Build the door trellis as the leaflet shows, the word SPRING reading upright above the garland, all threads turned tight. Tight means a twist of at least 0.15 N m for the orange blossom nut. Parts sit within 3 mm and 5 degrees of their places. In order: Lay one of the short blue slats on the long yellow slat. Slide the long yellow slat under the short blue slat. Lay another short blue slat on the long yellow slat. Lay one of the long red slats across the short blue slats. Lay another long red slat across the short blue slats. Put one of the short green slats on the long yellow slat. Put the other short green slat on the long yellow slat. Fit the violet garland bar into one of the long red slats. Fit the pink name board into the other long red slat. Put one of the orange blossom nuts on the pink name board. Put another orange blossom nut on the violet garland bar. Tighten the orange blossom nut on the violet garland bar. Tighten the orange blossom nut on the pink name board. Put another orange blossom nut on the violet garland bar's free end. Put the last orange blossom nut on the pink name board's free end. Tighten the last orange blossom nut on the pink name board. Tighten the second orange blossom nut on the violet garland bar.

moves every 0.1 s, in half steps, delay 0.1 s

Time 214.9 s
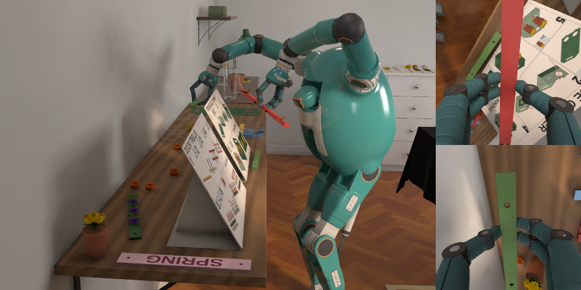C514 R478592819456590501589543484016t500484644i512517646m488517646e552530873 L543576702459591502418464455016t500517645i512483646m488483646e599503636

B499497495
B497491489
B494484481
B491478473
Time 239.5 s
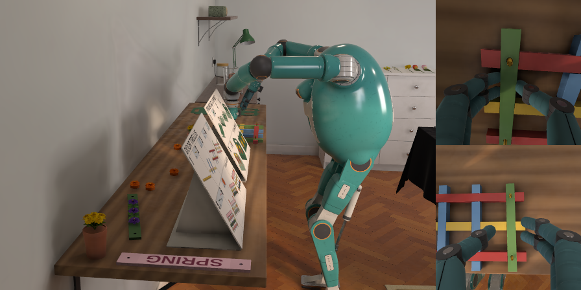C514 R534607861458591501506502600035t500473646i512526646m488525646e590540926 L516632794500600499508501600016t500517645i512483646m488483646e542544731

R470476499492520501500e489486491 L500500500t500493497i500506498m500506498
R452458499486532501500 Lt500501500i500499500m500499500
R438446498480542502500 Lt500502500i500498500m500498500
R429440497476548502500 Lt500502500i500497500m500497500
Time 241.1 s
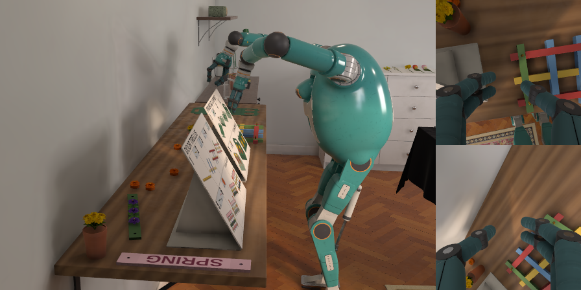C514 R496575859455589500578539549035t500473646i512526646m488525646e574532911 L518592780473596508531501595035t500526645i512474646m488474646e553521707

L505424463500516520500
L503444472500512516500
L502460480499508512500
L501480490
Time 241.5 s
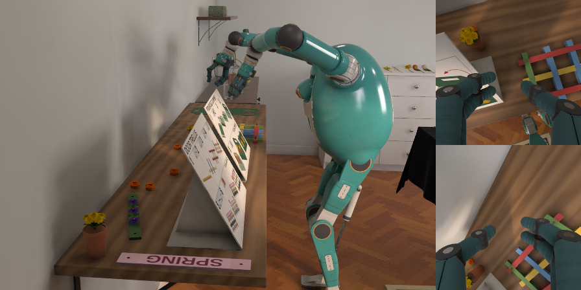C514 R496575859455589500578539549035t500473646i512526646m488525646e574532911 L519577772460591511541506591035t500526645i512474646m488474646e563513696

hold
L500500502500500500500
hold
hold
B501503501
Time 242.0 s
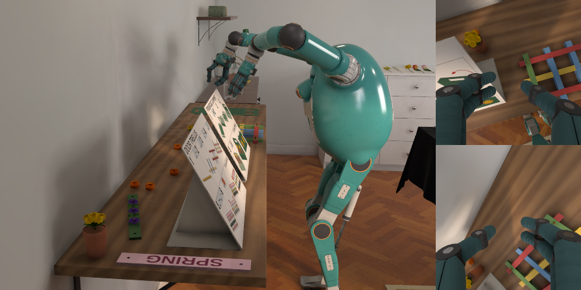C514 R496575859455589500578539549035t500473646i512526646m488525646e574532911 L519575772459590512542507591035t500526645i512474646m488474646e565512694

B502507502
L498502496 B502511504
B503515506
B504520508
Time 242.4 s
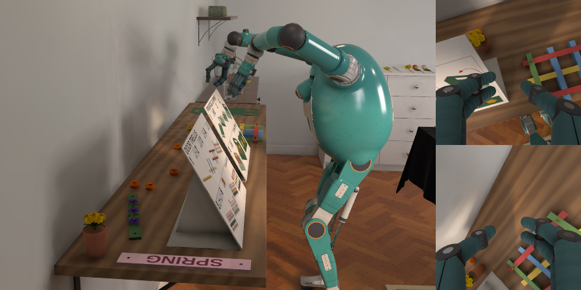C514 R494575855455589500577539550035t500473646i512526646m488525646e572532908 L518576767459591511541507591035t500526645i512474646m488474646e565512691

B505524509
B506527510
B507530511
B507532512
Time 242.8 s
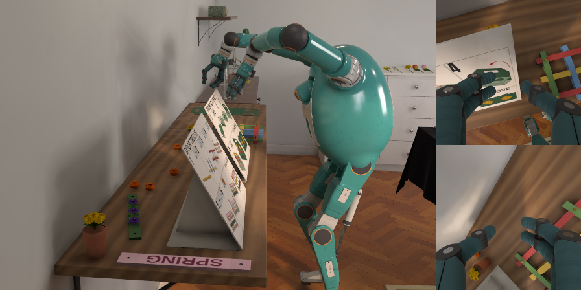C514 R489575840455589499576539552035t500473646i512526646m488525646e566532896 L515576753459591510538507592035t500526645i512474646m488474646e564512679

B507534513
B508536514
B508537514
B508537514
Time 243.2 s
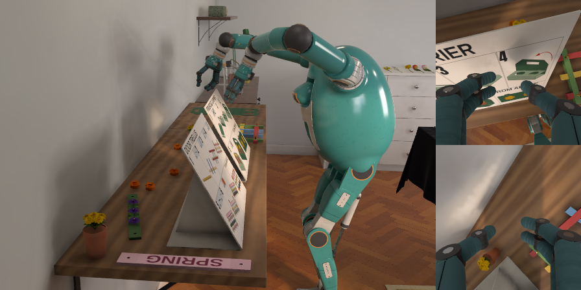C514 R483575819455589497574539555035t500473646i512526646m488525646e558532879 L513576733458590508534507594035t500526645i512474646m488474646e565512662

B508537514
B508537513
B507535513
B507532512
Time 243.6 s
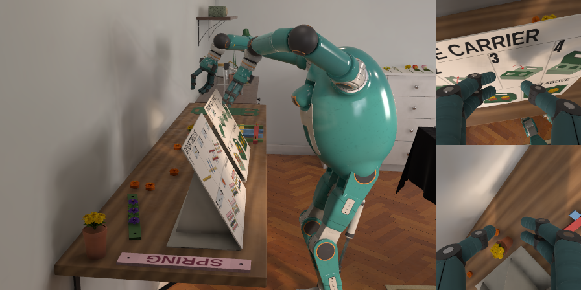C514 R477575796455589495571539558035t500473646i512526646m488525646e550532859 L511576712458591507530507595035t500526645i512474646m488474646e566512643

B507530512
B506527510
B505524509
B504520508
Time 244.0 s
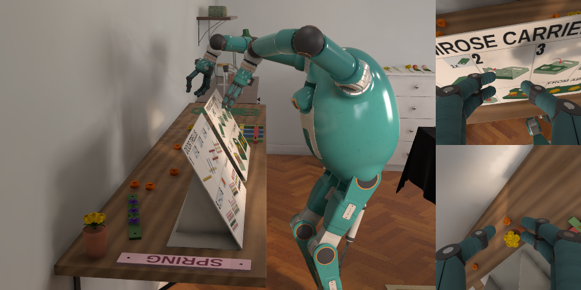C514 R474575778456589494569539561035t500473646i512526646m488525646e543532843 L510576695458591505527507596035t500526645i512474646m488474646e567512627

B504516506
B503512504
B502508503
R500500502
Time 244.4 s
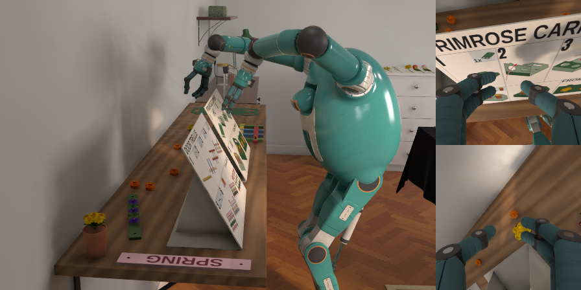C514 R472575769456589493568539562035t500473646i512526646m488525646e540532834 L509576686458591505525507596035t500526645i512474646m488474646e568512619

B501502501
B502506502
B504511504
B506516506
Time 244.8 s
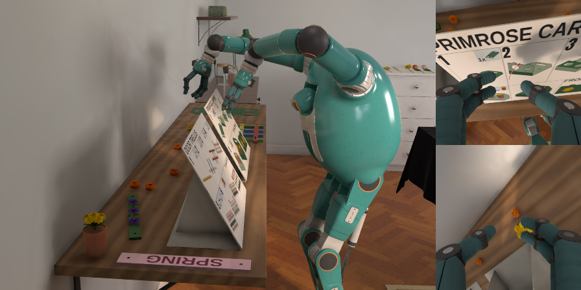C514 R471575767456589492568539562035t500473646i512526646m488525646e539532831 L509575685458590504525507597035t500526645i512474646m488474646e568512616

B508521508
B510525510
B511528511
B512530512
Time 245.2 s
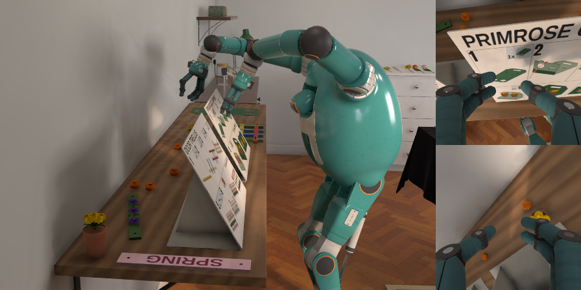C514 R467575752456589491566539564035t500473646i512526646m488525646e534532820 L508576671458590503522507597035t500526645i512474646m488474646e568512606

B513533513
L500500500 B513535513
B514537514
B515537515
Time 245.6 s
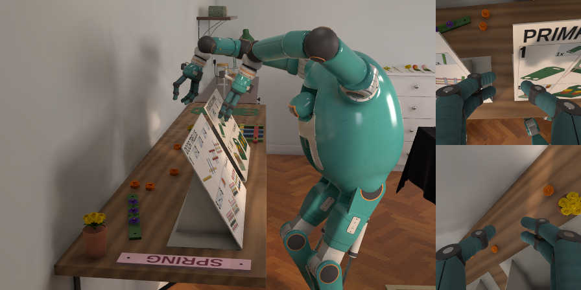C514 R462575731456589490564539566035t500473646i512526646m488525646e527532802 L506576651458591502518507598035t500526645i512474646m488474646e569512590

B515537515
B514536514
B513536514
B513534513
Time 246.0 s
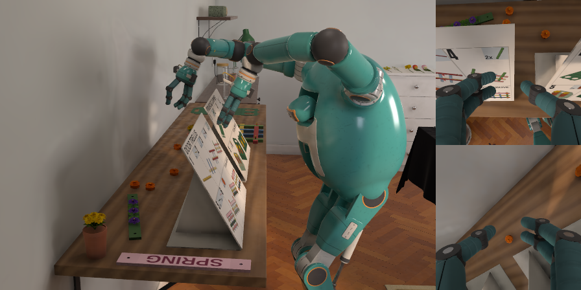C514 R458575707457589488561539569035t500473646i512526646m488525646e519532781 L504576629458591500514507599035t500526645i512474646m488474646e571512570

B512532512
B511528511
B510525510
B509522509
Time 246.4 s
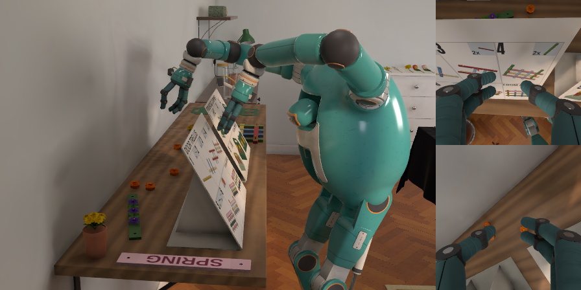C514 R455575686457589486558539572035t500473646i512526646m488525646e513532762 L505576611458591498510507599035t500526645i512474646m488474646e573512554

B507518507
B505513505
B504509503
hold
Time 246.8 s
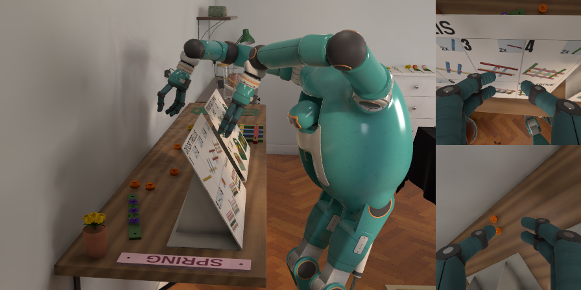C514 R454575676458589485557539573035t500473646i512526646m488525646e510532751 L505576601458591497508507599035t500526645i512474646m488474646e574512545

B501502501
B503505503
B507511505
B510516507
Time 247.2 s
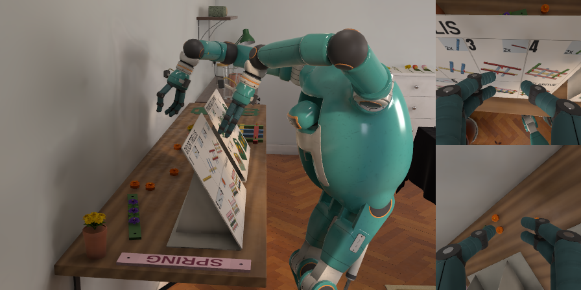C514 R453575673458589485556539573035t500473646i512526646m488525646e509532749 L505575599457590497508507599035t500526645i512474646m488474646e574512542

B513521509
B515525510
B517528512
B519531513
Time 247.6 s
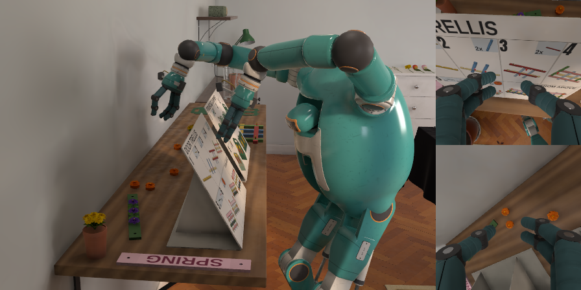C514 R449575658458589484554539575035t500473646i512526646m488525646e504532737 L503576585458591496505507600035t500526645i512474646m488474646e575512532

B521534515
B522535515
B522536516
B522537516
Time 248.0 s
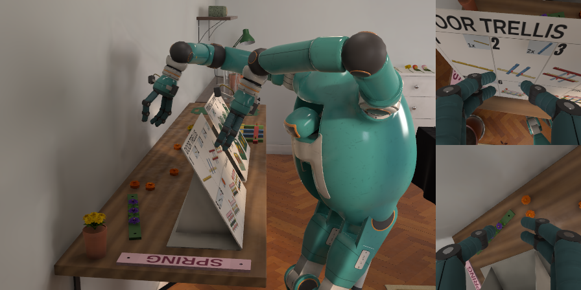C514 R445575633459589482551539577035t500473646i512526646m488525646e496532716 L502576563458591494501507600035t500526645i512474646m488474646e576512514

B523537516
B522535515
B520533514
B519531513
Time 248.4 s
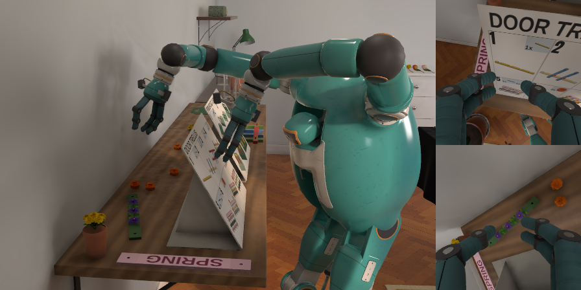C514 R441575607460589480547539579035t500473646i512526646m488525646e488532692 L502576540458591492496507600035t500526645i512474646m488474646e578512494

B517528512
B515525511
B513521509
B510516507
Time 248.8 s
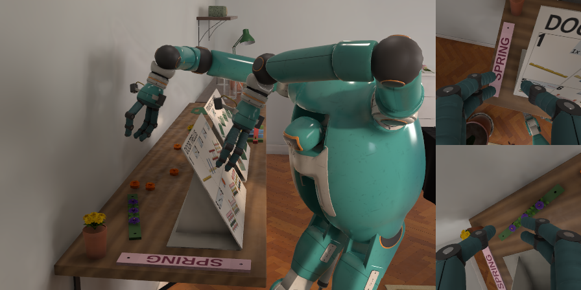C514 R440575588461589479544539581035t500473646i512526646m488525646e483532673 L502576523459591491492507599035t500526645i512474646m488474646e580512479

B507511505
B504506503
hold
hold
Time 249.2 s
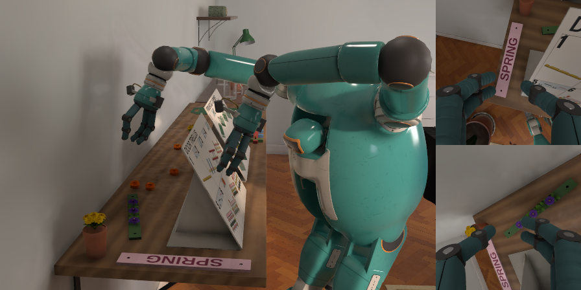C514 R439575581461589478543539582035t500473646i512526646m488525646e481532665 L503576516459591490491507599035t500526645i512474646m488474646e581512473

hold
hold
hold
hold
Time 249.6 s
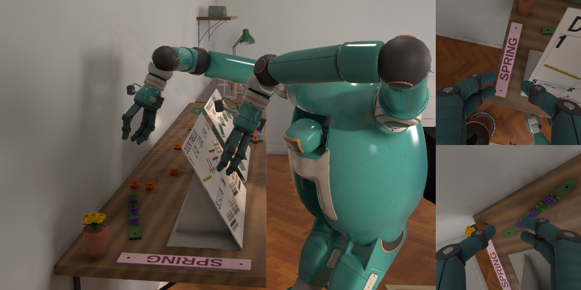C514 R439575581461589478543539581035t500473646i512526646m488525646e481532665 L503576517459591490491507599035t500526645i512474646m488474646e581512473

Rt500495502i500505502m500505502
Rt500483504i500519504m500519504
Rt500469503i500533503m500534503
Rt500459499i500536500m500536500
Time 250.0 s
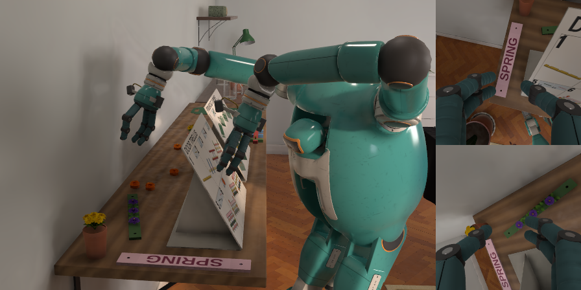C514 R439575581461589478543539581056t500463649i512536649m488536649e481532665 L503576517459591490491507599035t500526645i512474646m488474646e581512473

Rt500469497i500531497m500531497
Ri500519496m500519496
Rt500491497
hold
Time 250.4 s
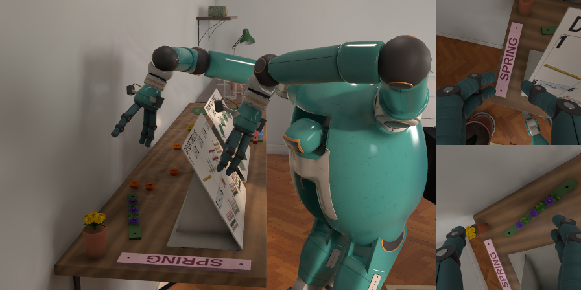C514 R439575581461589478543539581126t500428647i512572647m488572648e481532665 L503576517459591490491507599035t500526645i512474646m488474646e581512473

Rt500498499
Lt500505503i500495502m500495502
Lt500516504i500481504m500481504
Lt500535503i500469503m500469503
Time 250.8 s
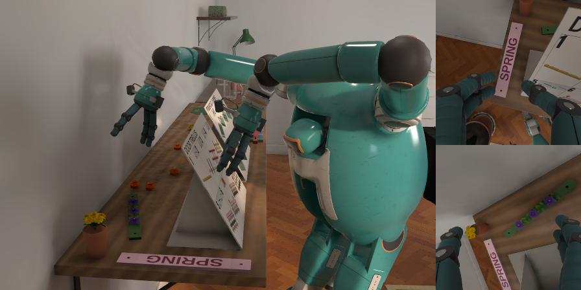C514 R439575581461589478543539581126t500425646i512574646m488574647e481532665 L503576517459591490491507599040t500529646i512472647m488472647e581512473

Lt500541499i500460499m500460499
Li500472497m500471497
Li500481496m500481496
Lt500509497
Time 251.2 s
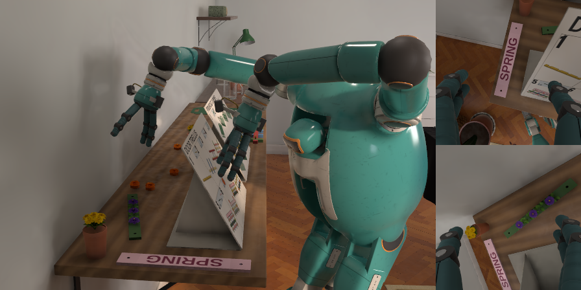C514 R439575581461589478543539581126t500425646i512574646m488574647e481532665 L503576517459591490491507599121t500570647i512433648m488432648e581512473

hold
Rt500503500i500497500m500497500 Lt500499499i500501499m500502499
R500512500500506496500t500511500i500489500m500489500 Lt500489500i500511500m500511500
R500528500499514488500t500511500i500488500m500488500 Lt500487500i500512500m500512500
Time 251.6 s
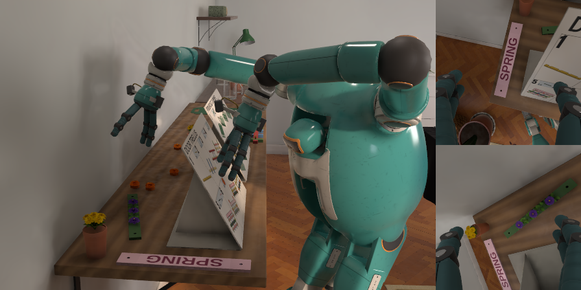C514 R439575581461589478544539581126t500427646i512572647m488572647e481532665 L503576517459591490491507599126t500573646i512429647m488429647e581512473

R497550501498526481500t500510499i500488500m500489500 Lt500489500i500511500m500512500
R497568501497536477500t500507500i500489500m500489500 Lt500492500i500511500m500511500
R497582501499542473500t500506500i500488500m500489500 Lt500494500i500511500m500511500
R497586501500544471500t500506500i500488500m500489500 Lt500495500i500511500m500511500
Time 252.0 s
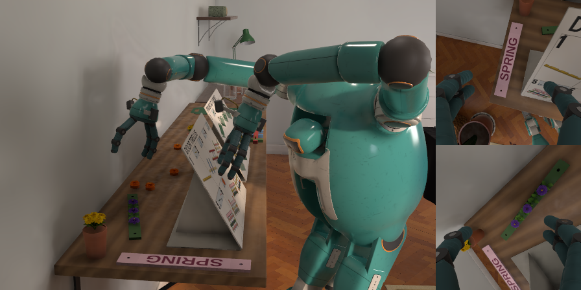C514 R439588582471594484566531569100t500440646i512556647m488557647e480536661 L503576517459591490491507599098t500559646i512444647m488445647e581512473

R497588501502546470500t500506499i500488498m500489499 Lt500494500i500511499m500511498
R497590501504548471500t500507500i500488493m500489495 Lt500493499i500511494m500512493
R496584500506546476500t500508500i500487488m500488490 Lt500492499i500512489m500512488
R497578501507542479500t500509499i500488486m500487485 Lt500491498i500506493m500505493
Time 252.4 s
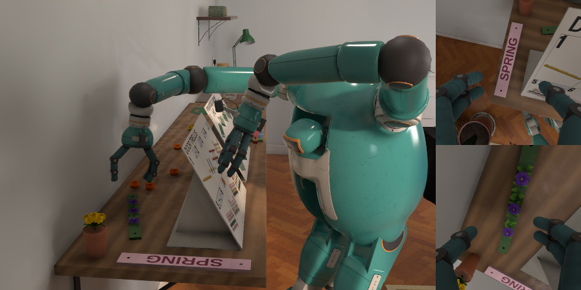C514 R439607582489599494591512541077t500447646i512540643m488542644e479546653 L503576517459591490491507599075t500552646i512459644m488460643e581512473

R498560499507534484500t500510495i500490490m500489488 Lt500491495i500504493m500503494
R500542500507524490500t500510492i500497495m500497493 Lt500491492
R500522500502512495500t500510489i500498499m500497498
R499508502501504498500t500512488i500498500m500497500 Lt500495493
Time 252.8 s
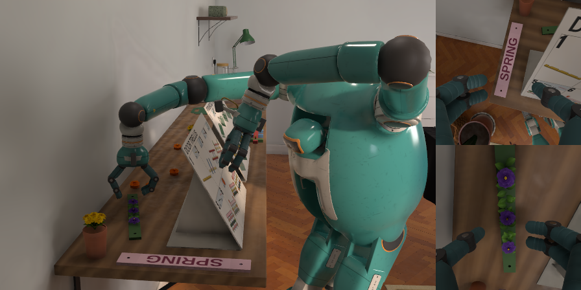C514 R439619582500600500598500519053t500460640i512529631m488531631e479553644 L503576517459591490491507599058t500540639i512465635m488465635e581512473

Rt500510492i500499500m500499500 Lt500497499i500501500m500501500
Rt500503501i500496499m500497499 Lt500497501i500504499m500504499
Rt500494504i500499500m500499500 Lt500500499i500501500m500499500
Rt500499498 Li500499500m500499500
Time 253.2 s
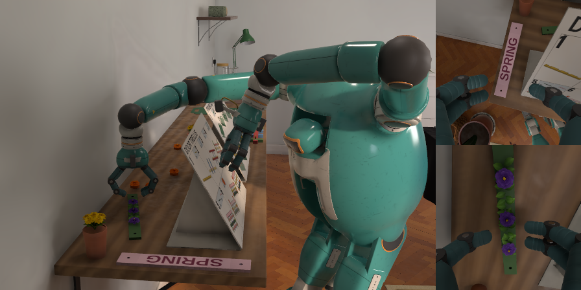C514 R439620582500600500598500518041t500469633i512527630m488528630e479554644 L503576517459591490491507599052t500536637i512467634m488467634e581512473

Rt500502496 Lt500500497
Rt500504496e498492499
Rt500503499e499478497
Re498468495
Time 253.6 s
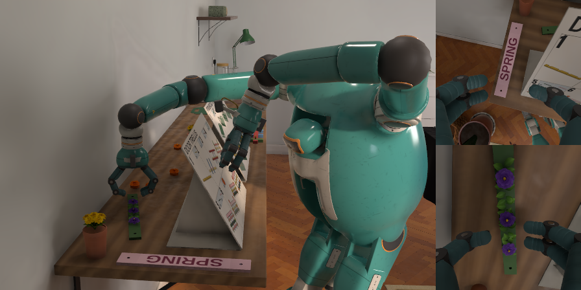C514 R439620582500600500598500519041t500470630i512527631m488528631e479553644 L503576517459591490491507599053t500536634i512465634m488465634e581512473

Re499466493
Re500468491
Re501466492
Re502468490
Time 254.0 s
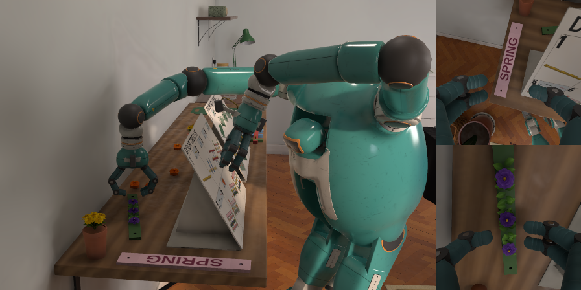C514 R439620582500600500598500518039t500471630i512527631m488528631e479546643 L503576517459590490491507599053t500536634i512465634m488465634e581512473

R500500500
hold
hold
R500518500
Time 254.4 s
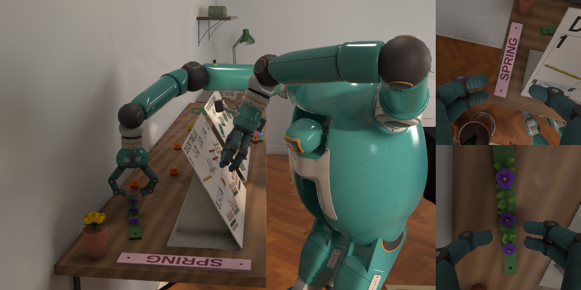C514 R439620582500600500598500518039t500471630i512527631m488528631e479542641 L503576517459591490491507599053t500536634i512465634m488465634e581512473

R498538499
R498556499
R498564499
R500556500
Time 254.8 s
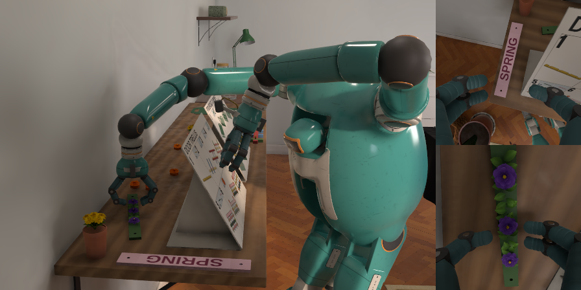C514 R438629582500600500598500518039t500471630i512527631m488528631e479546640 L503576517459591490491507599053t500536634i512465634m488465634e581512473

R500540500
R500520500
hold
hold
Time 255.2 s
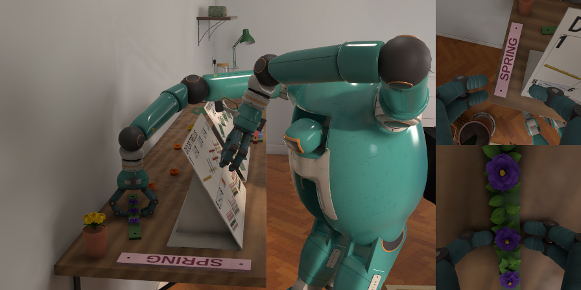C514 R438636582500600500598500518039t500471630i512527631m488527630e479552638 L503576517459590490491507599053t500536634i512465634m488465634e581512473

Ri500501500
hold
R500502500t500505499i500495500m500495500
Ri500495500
hold
Rt500503500i500495500m500495500
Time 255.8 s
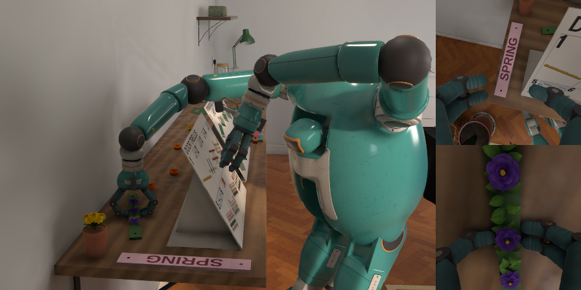C514 R438636582500600500598500518032t500475629i512523630m488524630e479552638 L503576517459591490491507599053t500536634i512465634m488465634e581512473

Rt500497500i500495500
Rt500498500i500500501m500500501
Rt500501499i500499500m500500499
Rt500506498i500499499m500499499
Rt500507497i500497498m500497498
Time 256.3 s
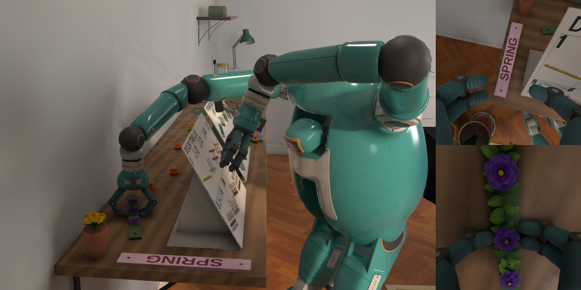C514 R438636582500600500598500518030t500474629i512521630m488522630e479552638 L503576517459591490491507599053t500536634i512465634m488465634e581512473

Rt500505498m500496499
Rt500506499i500495499m500494499
hold
R500502500i500494499
Rt500506498i500494498
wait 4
R500492500 L489512491501500498500
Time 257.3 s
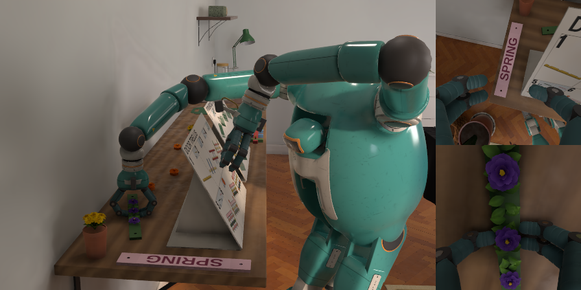C514 R438636582500600500598500518027t500477629i512521630m488521630e479552638 L503576517459591490491507599053t500536634i512465634m488465634e581512473

R500478500 L478526481502500496500
R499460502499500502500 L464542468501500494500
R502448510498502504500e497454527 L455554458501500494500
R508446536497508512500e497442565 L449562453503500493500
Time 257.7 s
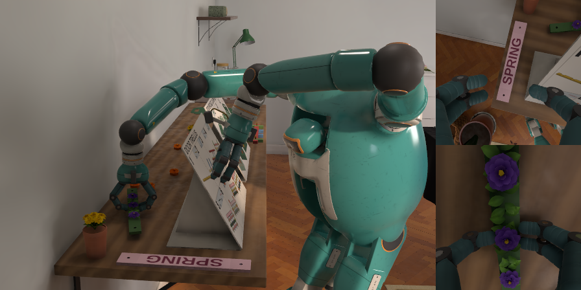C514 R438630582499600500598501518027t500476629i512520630m488521630e479549640 L497583512462592490491507599053t500536634i512465634m488465634e578515473

R515448559493512521500e501436599 L444566450501502492500
R521448580488516527500 L444566455501502492500
R525450590486520531500 L445568457502502490500
R527450591484520530500 L446568464502504486500
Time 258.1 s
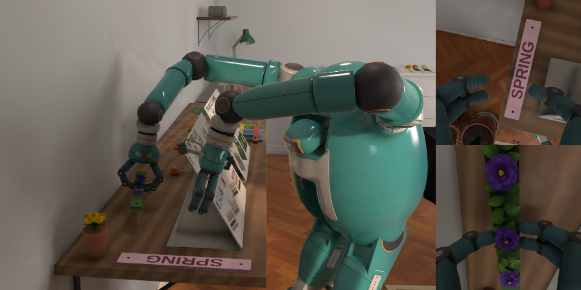C514 R441618596481598494598519507027t500476629i512520630m488521630e480535659 L485597501469595493493505600053t500536634i512465634m488465634e570524473

R527454585483518527500 L450570479503508479500
R523464570486514522500 L469556519502514472500
R516476547491510516500 L494534561502518468500
R507488523494504508500 L508526570502518470500
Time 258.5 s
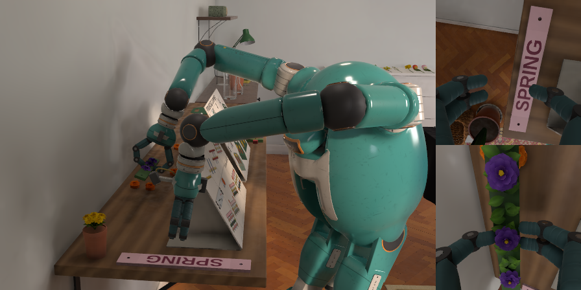C514 R446609613461591487592538492027t500476629i512520630m488521630e489527684 L477611502486599497502503600053t500536634i512465634m488465634e557534480

R501496507 L510528555503514479500
R500500500501500498500 L508534530503508488500
L505534513e491512511
L503522503
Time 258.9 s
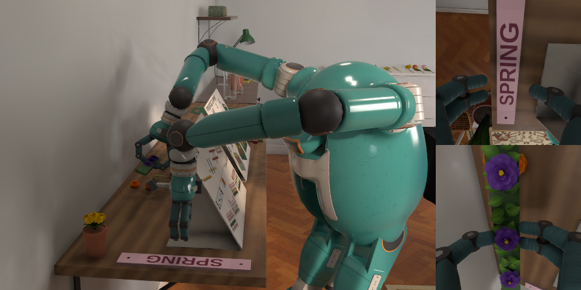C514 R446608615459590486591540490027t500476629i512520630m488521630e491527688 L480617512500600500511500599053t500536634i512465634m488465634e548539488

hold
L500504500
hold
L500502500
